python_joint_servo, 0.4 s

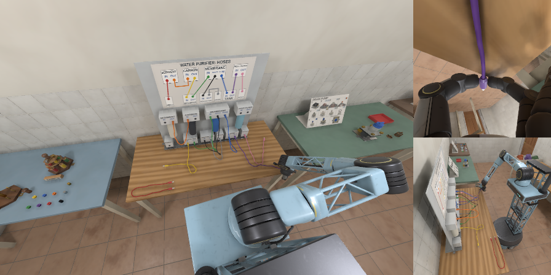R joints 94 83 37 105 -137 54 96, 323 -627 798, -3 -52 -85, 56 -72 41, 13, tips 0 -17 158, 30 125 157, 0 19 158, -30 125 157. Torso joints 739. Base. Head -16 50. Camera 13 182 1886, 62 -18 -77, -28 -96 0
arm.servo_j([1.636, 1.455, 0.653, 1.832, -2.389, 0.941, 1.674])
arm.gripper.move(0.013)
arm.move_thumb(0.000, -0.017, 0.158)
arm.move_index(0.030, 0.125, 0.157)
arm.move_middle(0.000, 0.019, 0.158)
arm.move_ring(-0.030, 0.125, 0.157)
torso.move(0.739)
base.move(0.000, 0.000, 0.000)
head.move(-0.279, 0.873)

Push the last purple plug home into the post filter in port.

arm.servo_j([1.630, 1.461, 0.649, 1.826, -2.382, 0.938, 1.668])
arm.gripper.move(0.000)
arm.move_thumb(0.000, -0.001, 0.148)
arm.move_index(0.030, 0.113, 0.166)
arm.move_middle(0.000, -0.006, 0.144)
arm.move_ring(-0.030, 0.114, 0.166)
